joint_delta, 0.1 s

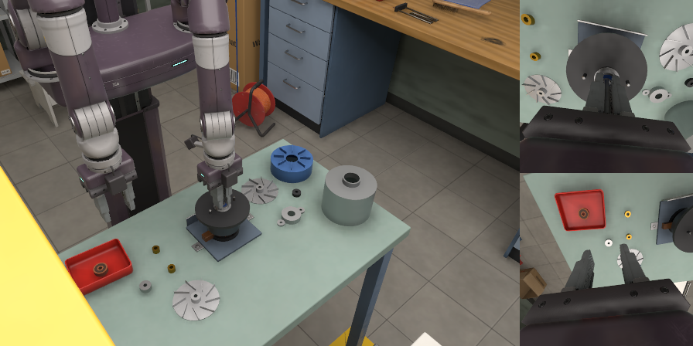R joints 7 29 28 115 0 8 -8, 357 -227 212, 0 0 -100, 0 100 0, 44. L joints -28 46 39 80 0 15 29, 390 9 116, 0 0 -100, -1 100 0, 13. Torso joints 879. Base. Camera 1041 -425 886, -57 49 -66, 64 77 2

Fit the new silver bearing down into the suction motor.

R500499499500500503500500 L500492502507500500500500 T499 B500500500
